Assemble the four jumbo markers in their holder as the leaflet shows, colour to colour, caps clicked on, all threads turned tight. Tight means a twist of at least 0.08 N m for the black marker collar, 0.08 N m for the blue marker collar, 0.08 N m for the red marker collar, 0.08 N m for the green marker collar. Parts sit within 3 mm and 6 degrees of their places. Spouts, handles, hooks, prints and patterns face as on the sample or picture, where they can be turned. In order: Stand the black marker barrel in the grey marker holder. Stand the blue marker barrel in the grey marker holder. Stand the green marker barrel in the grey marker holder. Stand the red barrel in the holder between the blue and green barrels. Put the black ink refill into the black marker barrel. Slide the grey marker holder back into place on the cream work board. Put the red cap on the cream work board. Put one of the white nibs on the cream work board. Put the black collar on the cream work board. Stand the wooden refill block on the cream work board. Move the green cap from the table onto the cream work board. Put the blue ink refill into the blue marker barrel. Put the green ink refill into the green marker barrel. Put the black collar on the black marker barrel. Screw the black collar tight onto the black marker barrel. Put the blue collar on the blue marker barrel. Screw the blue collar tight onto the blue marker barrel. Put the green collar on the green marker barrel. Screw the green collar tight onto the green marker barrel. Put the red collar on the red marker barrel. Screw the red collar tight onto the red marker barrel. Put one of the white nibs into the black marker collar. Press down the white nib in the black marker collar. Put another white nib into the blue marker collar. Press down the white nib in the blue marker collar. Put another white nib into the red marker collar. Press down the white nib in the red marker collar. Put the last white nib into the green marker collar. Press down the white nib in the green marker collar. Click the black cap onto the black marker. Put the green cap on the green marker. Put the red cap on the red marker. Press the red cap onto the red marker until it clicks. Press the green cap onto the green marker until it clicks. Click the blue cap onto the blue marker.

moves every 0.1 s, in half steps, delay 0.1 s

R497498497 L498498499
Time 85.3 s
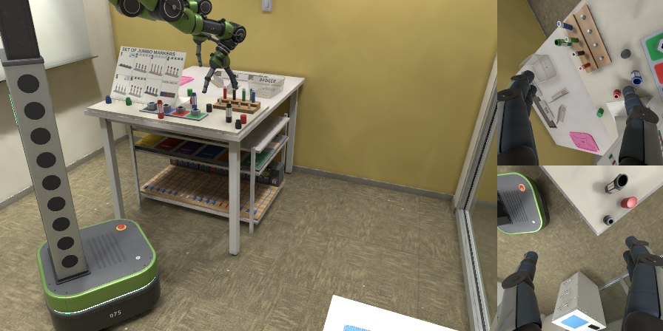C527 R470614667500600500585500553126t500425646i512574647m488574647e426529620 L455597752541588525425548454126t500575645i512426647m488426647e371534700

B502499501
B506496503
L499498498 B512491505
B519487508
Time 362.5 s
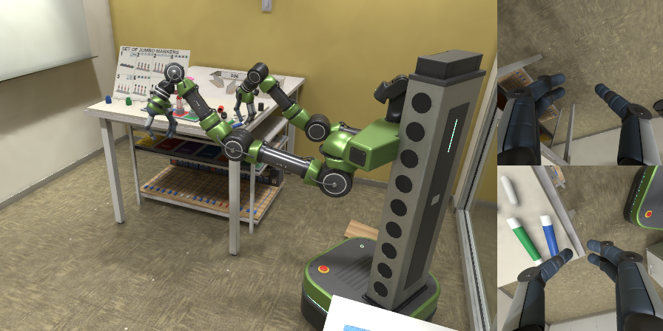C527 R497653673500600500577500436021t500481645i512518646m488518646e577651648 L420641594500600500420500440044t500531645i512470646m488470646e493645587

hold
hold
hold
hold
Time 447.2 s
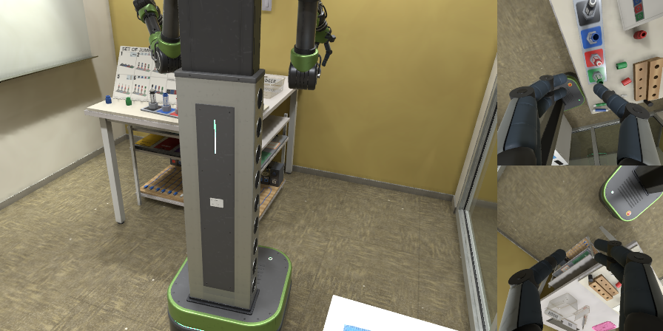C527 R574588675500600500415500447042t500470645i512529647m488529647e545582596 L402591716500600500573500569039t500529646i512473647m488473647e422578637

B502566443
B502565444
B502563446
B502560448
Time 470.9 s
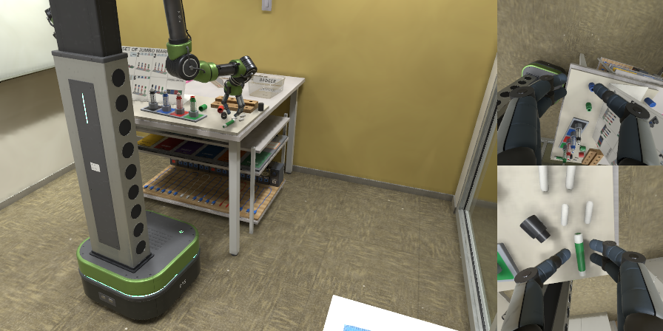C527 R483653698500600500588500452028t500477645i512522647m488522647e437583631 L279606759500600500521500598039t500529646i512473647m488473647e328583682

R497554497
R498554499
R498538499
R499520498
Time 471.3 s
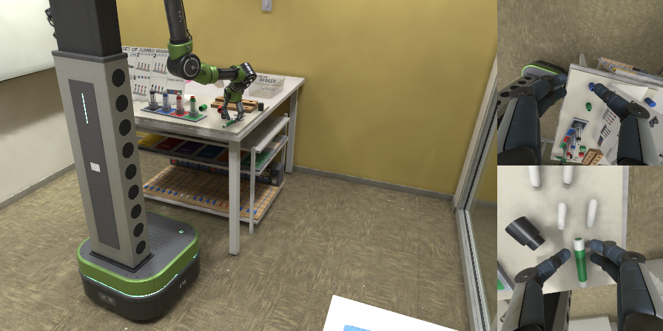C527 R483661698500600500588500452028t500477645i512522647m488522647e438583632 L279606759500600500521500598039t500529646i512473647m488473647e328583682

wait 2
Rm500501500
hold
Rt500505500i500495500m500495500
hold
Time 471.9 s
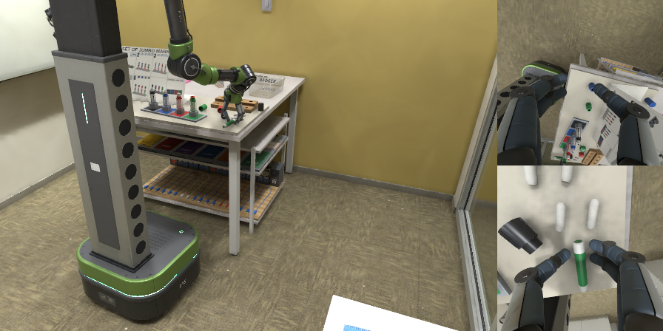C527 R483662698500600500588500452027t500477645i512522647m488521647e439583632 L279606759500600500521500598039t500529646i512473647m488473647e328583682

Ri500495500
Rt500505500i500494500m500494500
Rt500505500i500494500m500494500
Ri500494500
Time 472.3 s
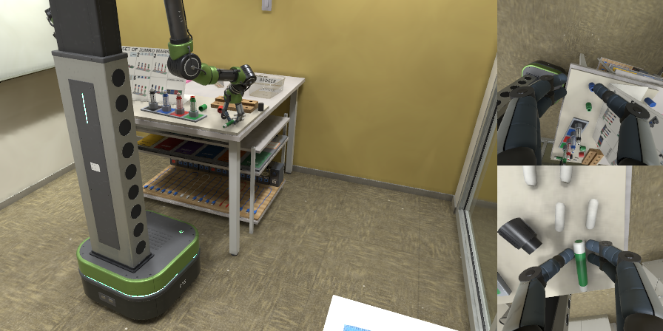C527 R483662698500600500588500452017t500483645i512516647m488518647e439583632 L279606759500600500521500598039t500529646i512473647m488473647e328583682

Rt500499500i500499499m500494499
Rt500502499i500497499m500497499
Rt500506498i500495498m500496498
Rt500510497i500493498m500494498
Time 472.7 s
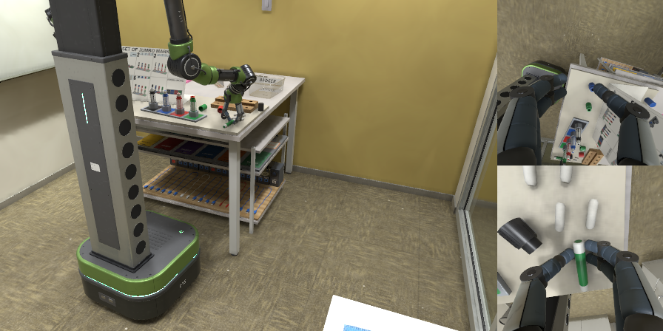C527 R483662698500600500588500452014t500483646i512515647m488515647e439583632 L279606759500600500521500598039t500529646i512473647m488473647e328583682

R498492499t500510496
R499474498502498499500m500494498
R499454502510498497500i500492497m500493497
R495438505519496495500t500508497
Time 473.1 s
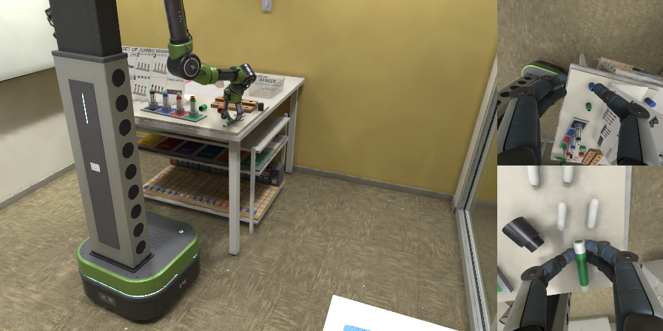C527 R483660699500600501588500452012t500486645i512515647m488515647e438583632 L279606759500600500521500598039t500529646i512473647m488473647e328583682

R486432510531494492500
R475432513539492489500
R465438518544490488500
R458446520546488487500
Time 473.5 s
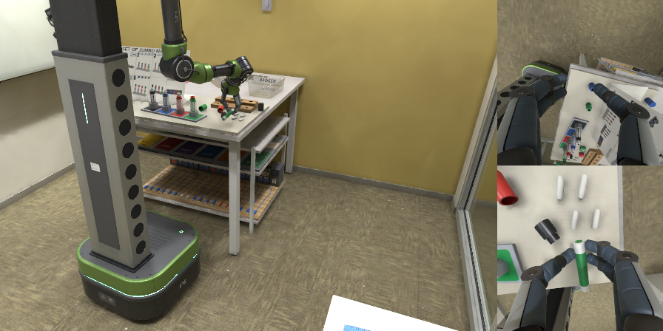C527 R480650701505598517590503456012t500485645i512514647m488515647e432583626 L279606759500600500521500598039t500529646i512473647m488473647e328583682

R453454523546488487500
R449462526546488487500
R448468529546488487500
R448472531546488487500
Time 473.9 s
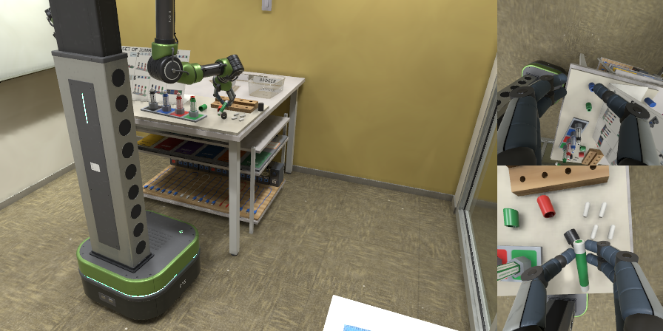C527 R473642706510590542593507463012t500485645i512514647m488515647e423583617 L279606759500600500521500598039t500529646i512473647m488473647e328583682

R449474533546490487500
R452474536548490485500
R455476539548492485500
R460476542548492485500
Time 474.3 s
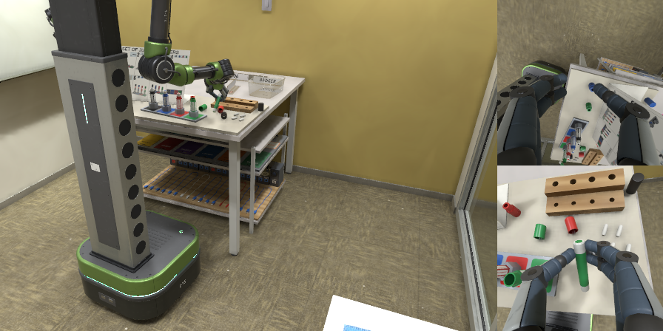C527 R465637713514575565595507471012t500485645i512514647m488515647e417581609 L279606759500600500521500598039t500529646i512473647m488473647e328583682

R463476547548492485500
R468472550548492485500
R468468557546494485500
R469462560546494485500
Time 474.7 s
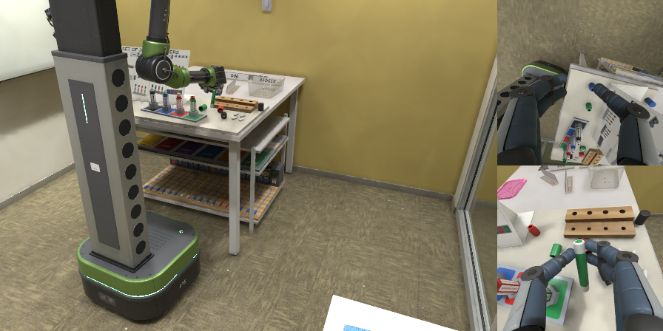C527 R459633721517554583597505477012t500485645i512514647m488515647e416580605 L279606759500600500521500598039t500529646i512473647m488473647e328583682

R467456561548494485500
R463450560548494487500
R454444550549494489500
R443440534549494491500
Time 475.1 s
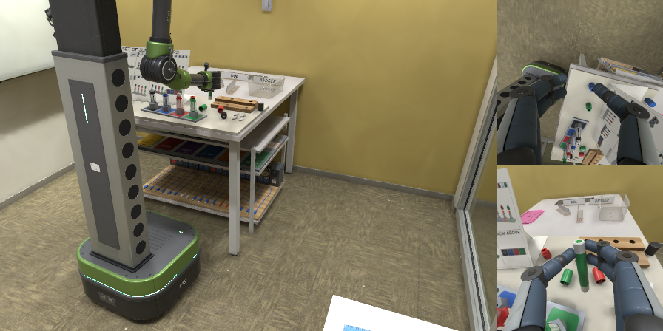C527 R453625732518529594598502481012t500485645i512514647m488515647e420581605 L279606759500600500521500598039t500529646i512473647m488473647e328583682

R433446498545496492500
R427460452538498494500
R428482412528502495500
R441498390515504496500
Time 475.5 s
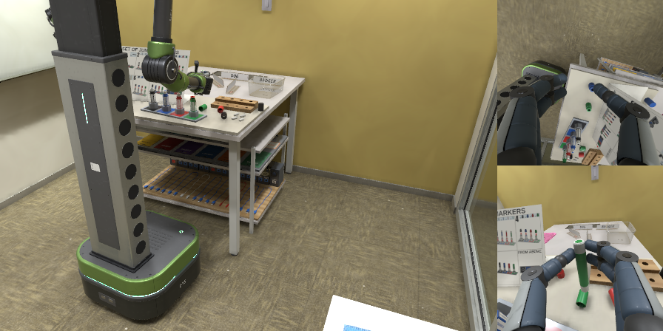C527 R442616732517505598599502483012t500485645i512514647m488515647e422580602 L279606759500600500521500598039t500529646i512473647m488473647e328583682

R456510392507506496500
R470516407
R482516434499504498500
R492510463
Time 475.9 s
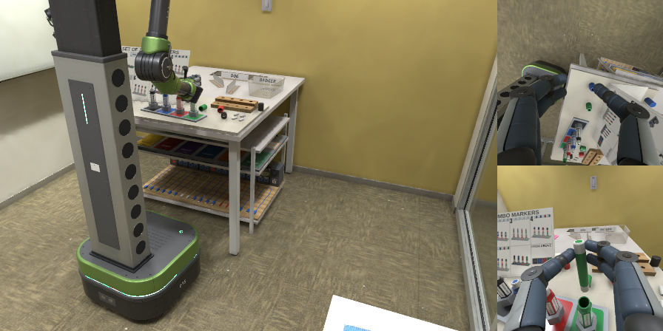C527 R434618715520500598598501480012t500485645i512514647m488515647e420575587 L279606758500600500521500598039t500529646i512473647m488473647e328583682

hold
hold
hold
R500504500502500501500
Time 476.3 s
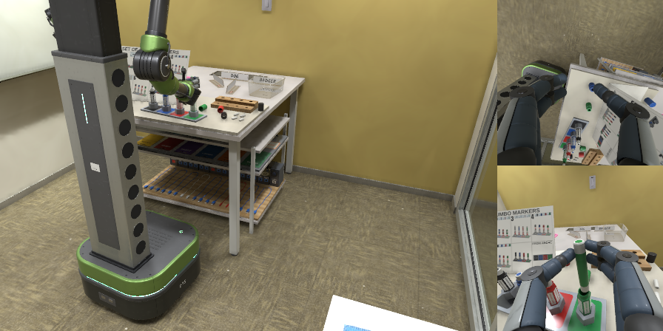C527 R434619712520500598598500480012t500485645i512514647m488515647e420573584 L279606759500600500521500598039t500529646i512473647m488473647e328583682

R499508502505500503500
R499510502
R499510502503500503500
R500512500
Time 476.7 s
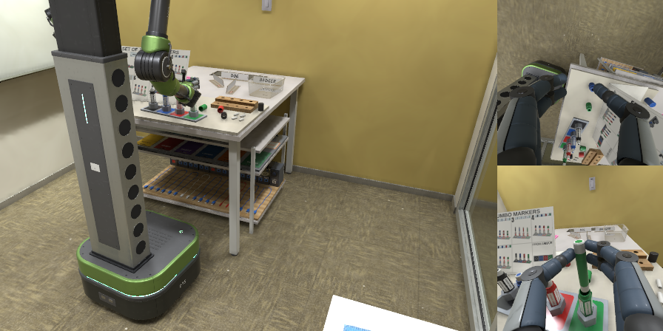C527 R433620713520499598598502480012t500485645i512514647m488515647e421574585 L279606759500600500521500598039t500529646i512473647m488473647e328583682

R499518498
R499530498
R500544500
R502562499
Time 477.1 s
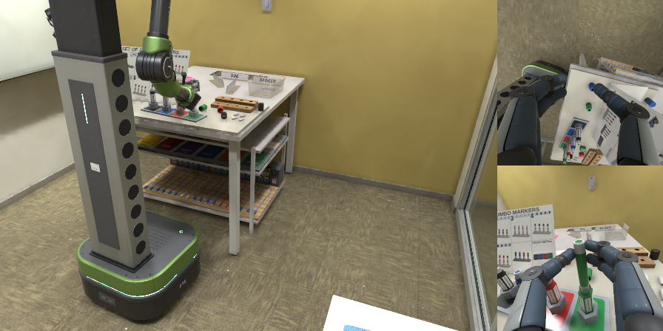C527 R433623713520498598598502480012t500485645i512514647m488515647e421574586 L279606759500600500521500598039t500529646i512473647m488473647e328583682

R501574498
R502564499
R499544498
R499522498
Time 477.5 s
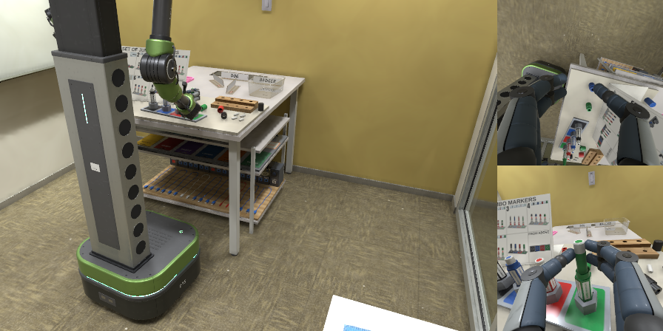C527 R433634713520498598598502480012t500485645i512514647m488515647e423577592 L279606759500600500521500598039t500529646i512473647m488473647e328583682

hold
hold
hold
Rt500506498i500494497m500495498
Rt500502499i500498499m500498499
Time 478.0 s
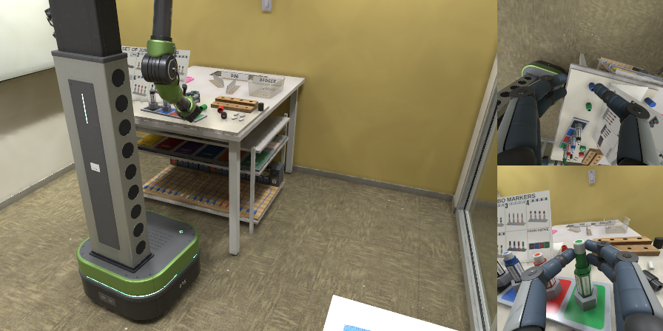C527 R433636713520498598598502480012t500485645i512514647m488515647e423578594 L279606759500600500521500598039t500529646i512473647m488473647e328583682

Rt500499500i500501500m500501500
Rt500498500i500502500m500502500
Rt500497500i500503500m500503500
Rt500496500i500504500m500504500
